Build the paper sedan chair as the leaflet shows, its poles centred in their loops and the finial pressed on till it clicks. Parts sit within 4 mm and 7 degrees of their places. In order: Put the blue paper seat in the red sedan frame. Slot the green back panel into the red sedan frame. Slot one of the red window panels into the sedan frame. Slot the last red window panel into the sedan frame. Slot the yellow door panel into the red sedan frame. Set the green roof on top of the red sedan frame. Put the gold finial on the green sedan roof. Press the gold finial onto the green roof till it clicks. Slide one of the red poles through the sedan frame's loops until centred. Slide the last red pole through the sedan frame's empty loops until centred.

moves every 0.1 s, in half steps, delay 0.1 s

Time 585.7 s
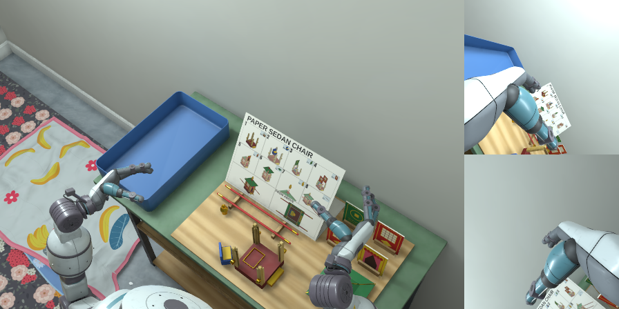C553 R545812443475496597597503525119t521486652i530630654m506630655e574915345 L398853493600500495495478403119t521513652i530370654m506370654e324957434

hold
R500496500e495502507 L500496500e493494495
R500486498e485502524 L500486498e479480488
R498472498e475498536 L498474498e470466484
R498462498e471488537 L498464498e468454483
R498452498e473476537 L498454500e468444486
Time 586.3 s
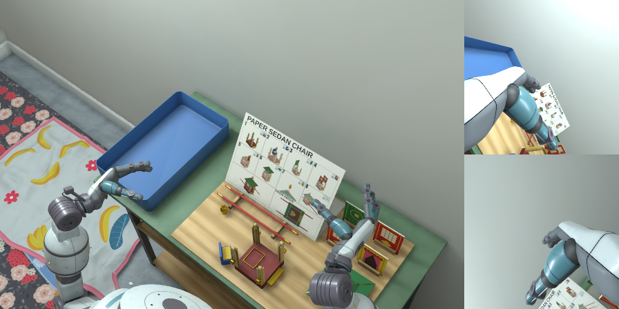C553 R545808443475496597597503526119t521486652i530630654m506630655e571915349 L398849493600500495495478403119t521513652i530370654m506370654e320953433

R500444498e474466539 L500444500e468436493
R500442500502500500500e475462536 L500442500e472436496
R500444500e479462527 L500446500502500500500e479442496
R498456500e482466518 L500456500e486452493
R500456500e483464518 L500458500e490454494
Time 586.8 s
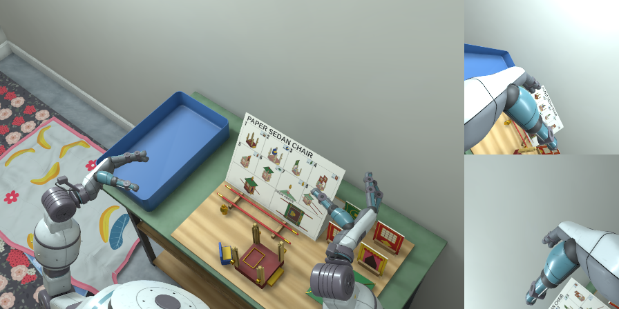C553 R545794442474495597597502526119t521486652i530630654m506630655e565906358 L398836493600500495495479402119t521513652i530370654m506370654e313937431

R500456500e483464518 L500456498e491454496
R500456500e485464514 L500456500e491454496
R500458500e483464514 L500456500e491454496
R500456500e483462514 L500456500e491452496
R500454500e483462514 L500456500e491452496
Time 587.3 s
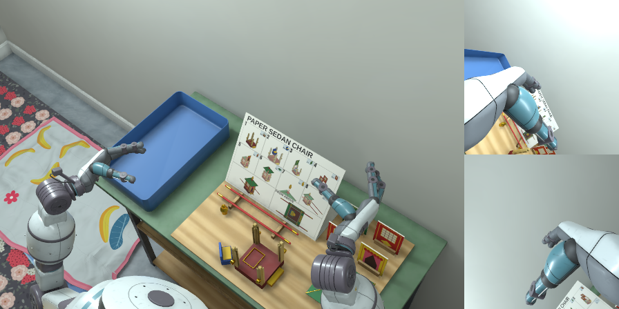C553 R545783442474495597597502526119t521486652i530630654m506630655e561897362 L398824493600499495495479402119t521513652i530370654m506370654e310925430

R498452500e481460516 L500454500e491452496
R500452500e481460516 L500452500e493450495
R500452500e479460515 L500452500e491450496
R500454500e475462516 L500454500e490450494
R500458502e471466517 L500456500e492452492
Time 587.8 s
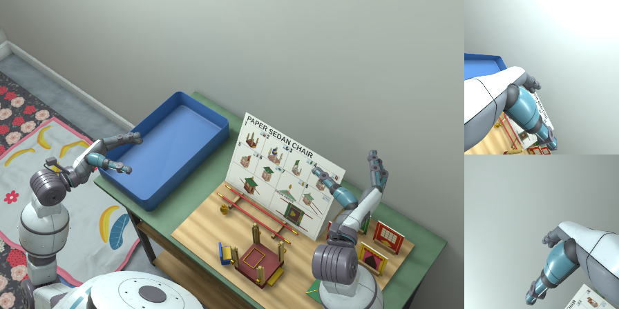C553 R545771442474495597597502526119t521486652i530630654m506630655e556887366 L398812493600499495495479402119t521513652i530370654m506370654e308912430

R500466502e468474511 L500466502e495456485
R503480503e465486508 L500478502498500500500e496466480
R503494503e468498513 L502492502e492480483
R503502503498500500500e481504514
L500502502
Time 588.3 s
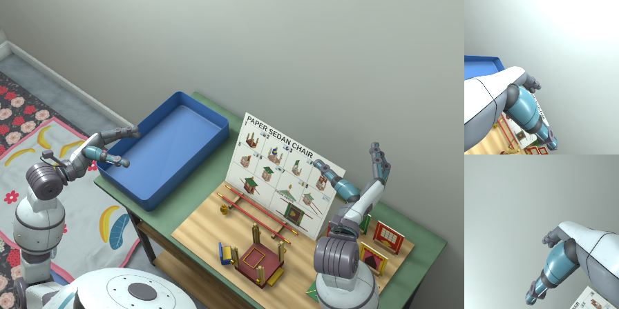C553 R545766443474495597597503526119t521486652i530630654m506630655e548882369 L399807493600500495495478403119t521513652i530370654m506370654e306902426

hold
hold
hold
B495499500
B483498500
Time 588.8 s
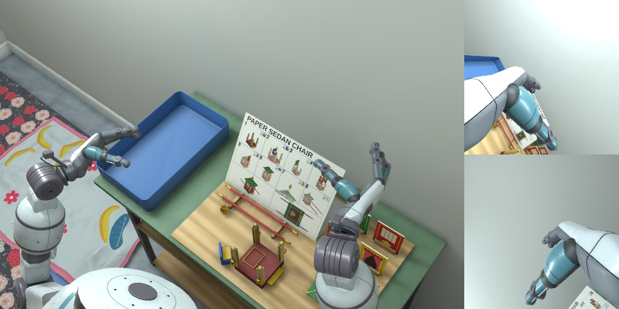C553 R545766443474496597597503526119t521486652i530630654m506630655e547882370 L398807493600500495495478403119t521513652i530370654m506370654e306903426

R497498497 B467497499
B453495498
B444494498
B442493499
B446494499
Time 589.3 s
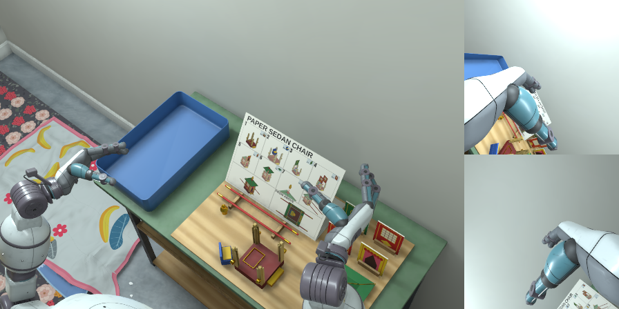C553 R535765425475496597597503525119t521486652i530630654m506630655e538882355 L388806476600499495495478403119t521513652i530370654m506370654e297902412

B456495499
B470497499
B487499499
hold
hold
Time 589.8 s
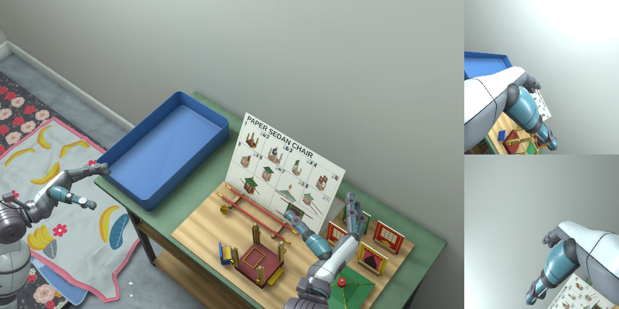C553 R526765409475495597597502525119t521486652i530630654m506630655e528882337 L380806460600499495495478403119t521514652i530370654m506370654e287903395

hold
hold
hold
hold
hold
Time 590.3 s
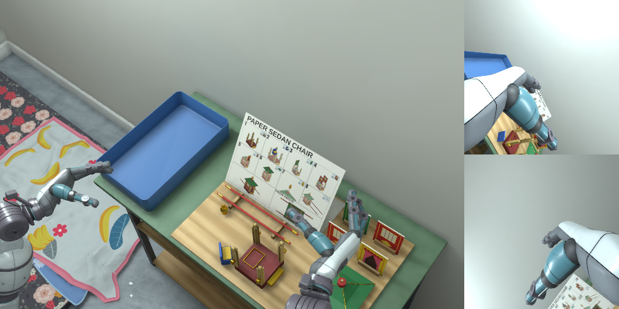C553 R527765410475496597597503525119t521486652i530630654m506630655e528882338 L381806462600499494494478403119t521514652i530370654m506370654e288902396

hold
hold
hold
L515520501505504503500t500497501i500503501m500503500
L533544503510510506500t500494501i500507501m500507500
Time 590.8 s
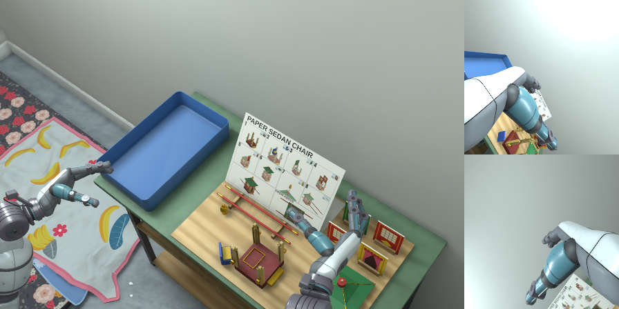C553 R527766411475496597597503525119t521486652i530630654m506630655e528882338 L381807462600500494494478403119t521513652i530370654m506370654e288902395

L551568507515518511500t500491501i500509501m500510500
L557576510518522515500t500490500i500509500m500511500
L559578510520524518500t500490500i500509500m500510500
L557572508522526518500t500490500i500510500m500510500
L553566507522526518500t500489500i500510500m500510500
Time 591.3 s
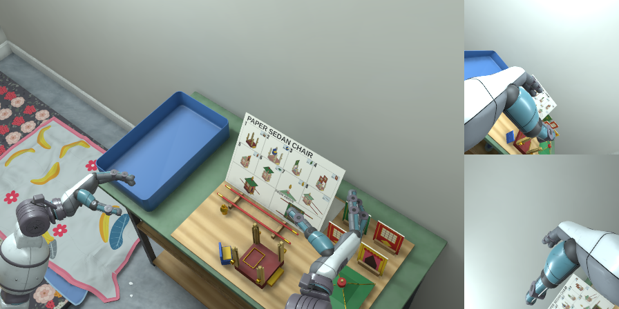C553 R527766411475496597597503525119t521486652i530630654m506630655e528882338 L394825463597513478479491403093t522499653i530386655m506385654e291907392

L549562508522526518500t500489500i500510500m500511500
L548560506522526518500t500489500i500510500m500511500e509494523
L548558506524526517500t500490500i500511500m500511500e510490528
L546556506524526517500t500490500i500511500m500511500e509486533
L544552507523524520500t500491500i500511500m500511500e506480538
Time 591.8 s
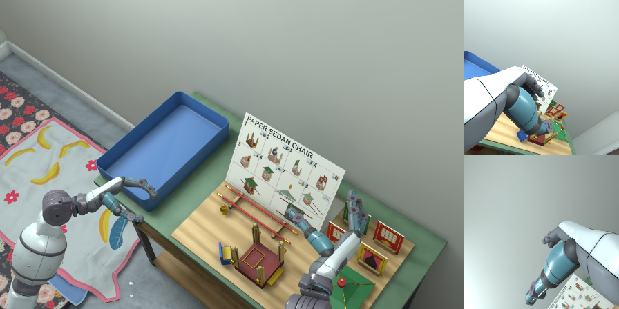C553 R527766411475496597597503525119t521486652i530630654m506630655e528882338 L407841464586534461457506410059t522482653i530403655m506403655e293906397

R500500500 L544552505522524518500t500491500i500510500m500510500
L544550505522526518500t500491500i500510500m500510500
L544552505522526518500t500490500m500505500
L544550505522524518500t500496500i500502500m500501500
L544552505522524518500t501492498i500509498m500504499
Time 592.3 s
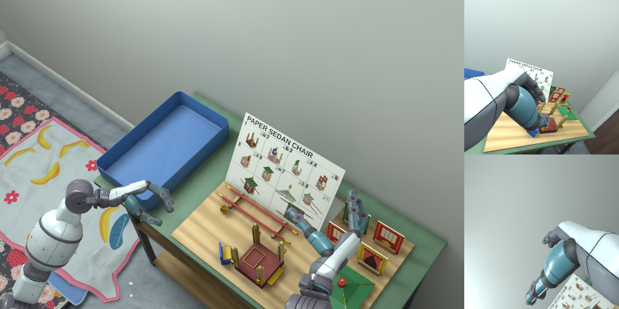C553 R527766411475496597597503525119t521486652i530630654m506630655e528882338 L417856464569555452436514425030t522468653i530418655m506417655e295900407

L546550502524526517500t499500500i500502500m500502500
L546550502524526517500t500501500i500501500m499500500
L546552502522526518500t501489498i500506498m500503499
L548554502522524518500t500500501i500499500m500501500
L548554502524524517500t500498500i500501500
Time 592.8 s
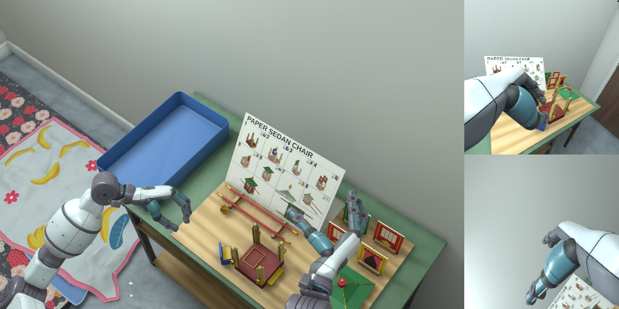C553 R527766411475496597597503525119t521486652i530630654m506630655e528882338 L428870465547573451418516445018t522460652i530425653m506420654e301895418

L549554501524526517500t499504501i500495501e547494539
L549558501522526518500e553496537
L551562501522526518500e557498535
L553566501524524517500
L555570500524524517500
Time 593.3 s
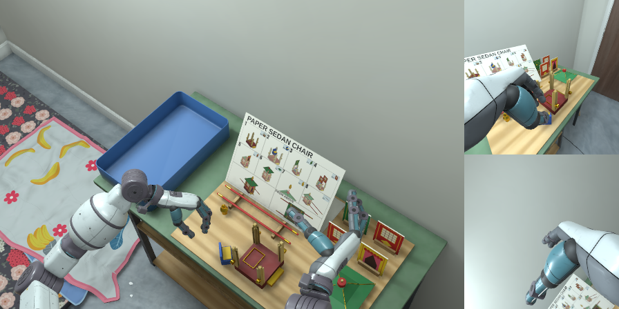C553 R527766411475496597597503525119t521486652i530630654m506630655e528882338 L439886466524588459406511468023t522464653i530420654m506420654e313893428

L557576498524524517500
L553576499522522516500
L547574498517520513500
L534562497512514510500
L521550495510510506500
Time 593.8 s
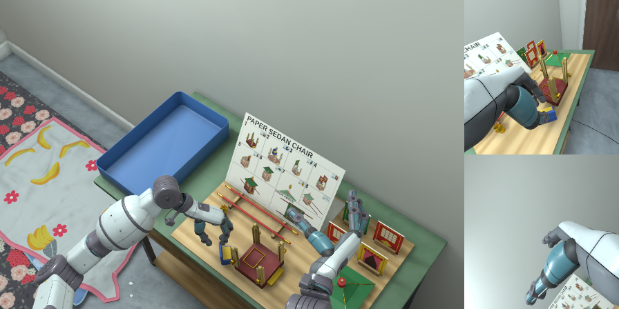C553 R527766411475496597597503525119t521486652i530630654m506630655e528882338 L452906466504596473401502489024t522464653i530420654m506420654e328894434

L510526498
hold
hold
hold
L500514502
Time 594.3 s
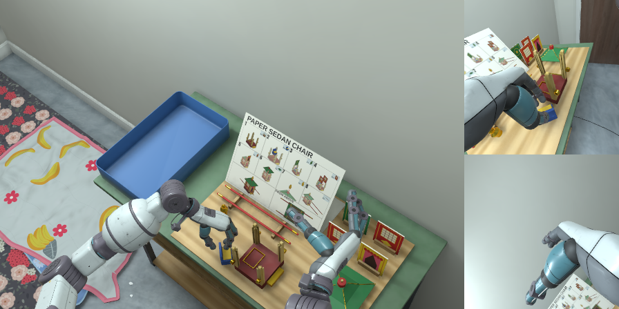C553 R527766411475496597597503525119t521486652i530630654m506630655e528882338 L453910465502597476400500492024t522464653i530420654m506420654e330895433

L500528502
L500538500
L500536500t500498500i500501500m500501500
L502532498t500495500i500504500m500505500
L501524496t500495500i500504500
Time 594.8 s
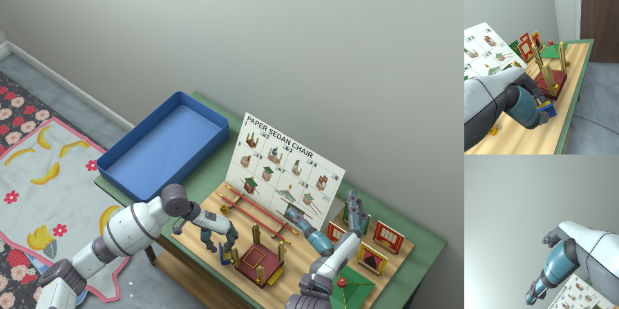C553 R527766411475496597597503525119t521486652i530630654m506630655e528882338 L453918466502597476400500492022t522463653i530420654m506421654e330897432

L502514498502502500500t500495500i500504500m500505500
Lt500496500i500505500m500505500
L500500500500500500500t500496500m500505500
Lt500496500i500505500m500505500
Lt500496500i500505500m500505500
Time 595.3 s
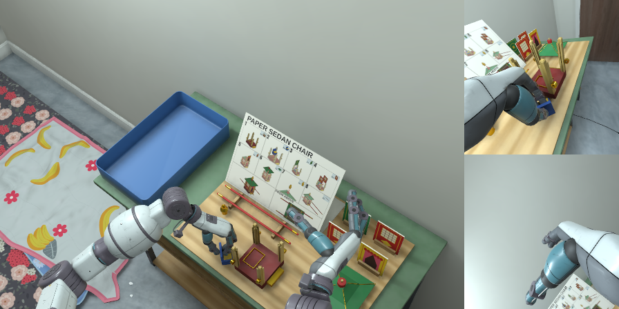C553 R527766411475496597597503525119t521486652i530630654m506630655e528882338 L454920465502597476400500493007t522456653i530427655m506429654e330898431

Lt499501500i500503500m500505500
Lt500496498i500502499m500501499
Lt501490497i500504498m500501498
L500496500t501486495i500506497m500501498
L500472500t501488497m500503499
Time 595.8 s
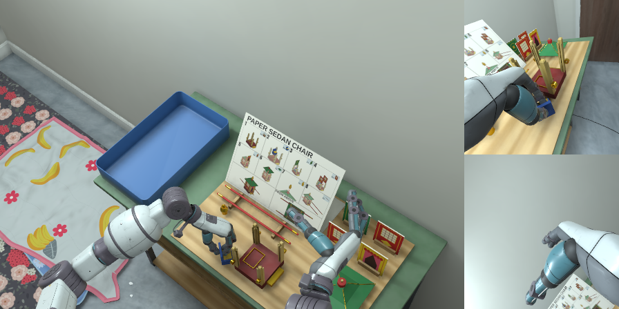C553 R527766411475496597597503525119t521486652i530630654m506630655e528882338 L454920465502597476400500493004t522454653i530430654m506431654e330898431

L500440500500504500500t501489497
L500408500500510500500m501505498
L500392500500516500500
L502384500500520500500
L502384500500524502500
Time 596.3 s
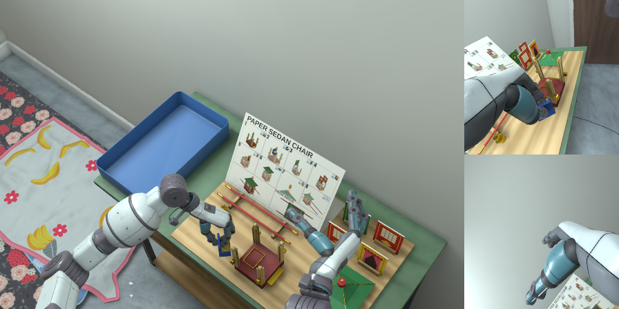C553 R527766411475496597597503525119t521486652i530630654m506630655e528882338 L454901465501597476400501500003t522453653i530429654m506431655e332893436

L502384500500528502500
L502382500498530500500
L506382499498532500500
L512384499500532500500
L528388496500534500500e566414549
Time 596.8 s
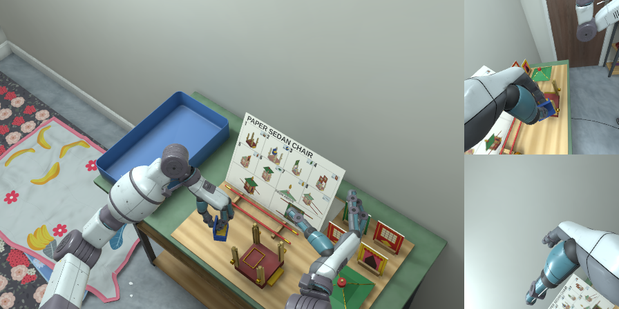C553 R527766411475496597597503525119t521486652i530630654m506630655e528882338 L454871465494597477403500525003t522453653i530429654m506431655e345879448

L547404492498534502500e560396550
L570456493498532502500e573424533
L586516491500530500500
L586570489500528500500
L572590492500526500500
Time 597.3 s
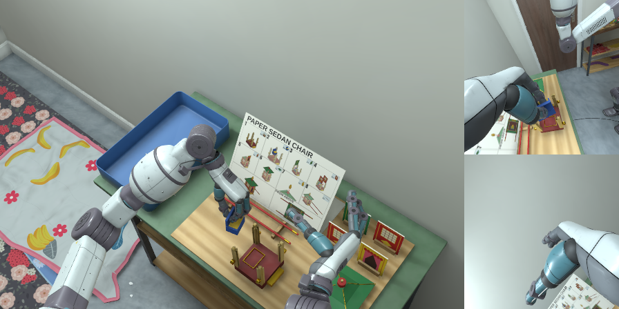C553 R527766410475496597597503525119t521486652i530630654m506630655e528882338 L469860463487597480414500551003t522453653i530429654m506431655e363862456

L550606493500522500500
L530610496500520498500
L514614497502514498500
L506616499502508500500
L502608500e488538484
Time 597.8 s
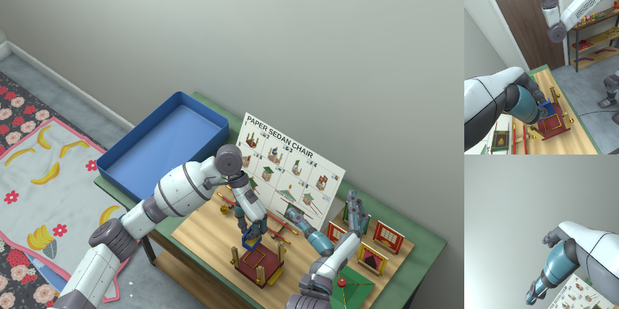C553 R527766411475496597597503525119t521486652i530630654m506630655e528882338 L478887462484597482424500565003t522453653i530429654m506431655e375871451

L502598502e486534485
L500578502e489528486
L500556500500500498500e494522489
L500530498
hold
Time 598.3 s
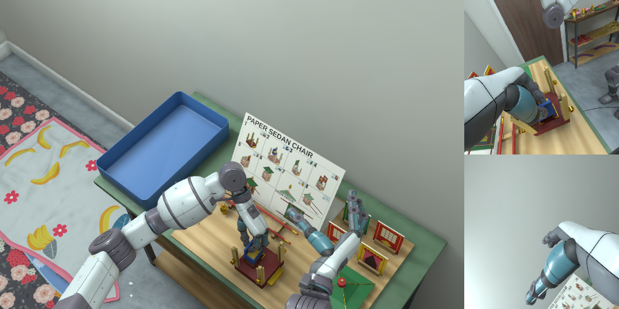C553 R527766411475496597597503525119t521486652i530630654m506630655e528882338 L479908462484597482425500566003t522453653i530429654m506431655e373880448

L500500500
hold
hold
L498504502500504498500
L497508503499508494500
L497512503498508492500
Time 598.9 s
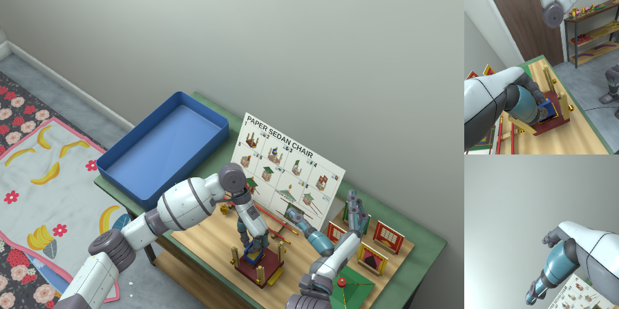C553 R527766411475496597597503525119t521486652i530630654m506630655e528882338 L479908462484597482425500567003t522453653i530429654m506431655e372880447

L498512500
L500512500500502498500
L500512500
L500510500
L500508500
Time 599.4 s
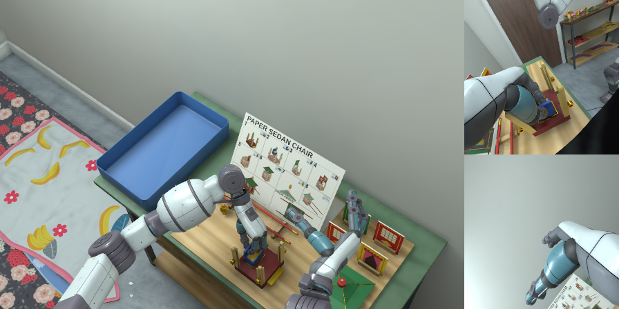C553 R527766411475496597597503525119t521486652i530630654m506630655e528882338 L478912463487598482428504570003t522453653i530429654m506431655e372882446

L500508500
L500508500
hold
L500500500
hold
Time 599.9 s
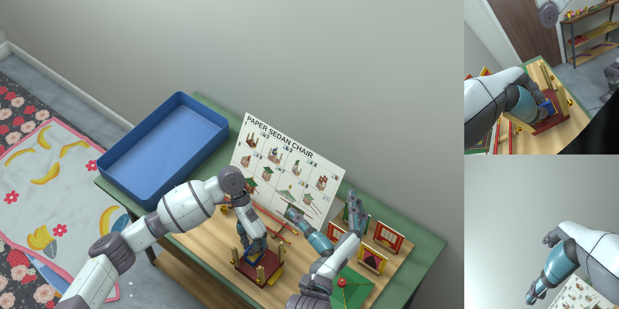C553 R527766410475496597597503525119t521486652i530630654m506630655e528882338 L478913462487598482428504570003t522453653i530429654m506431654e372882446

hold
hold
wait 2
R509522512498498498500t500503501i500497501m500497500 Lt501495499i500503499m500503499
R518546527495496497500t500506501i500493501m500493500 Lt499500500i500501500m500501500
R530570543493494495500t500509501i500491501m500490500 Lt500501500i500499500m500499500
